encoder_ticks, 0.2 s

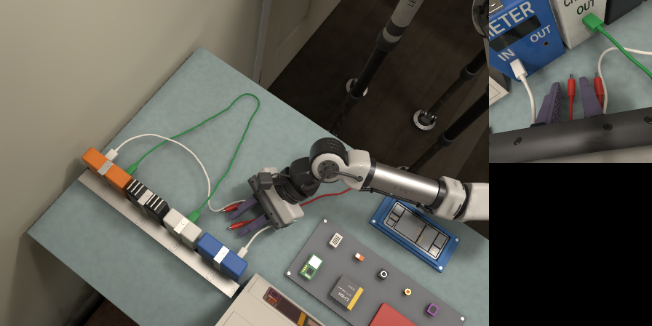R joints -34 74 92 114 144 60 -55, 787 -277 15, 64 -44 -63, -56 -83 0, 27. Torso joints 606. Camera 997 -216 944, -33 -11 -94, -45 89 5
1656,2894,3098,3346,3691,2733,1425,27,606

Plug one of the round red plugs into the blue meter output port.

1657,2892,3097,3341,3689,2727,1426,0,606
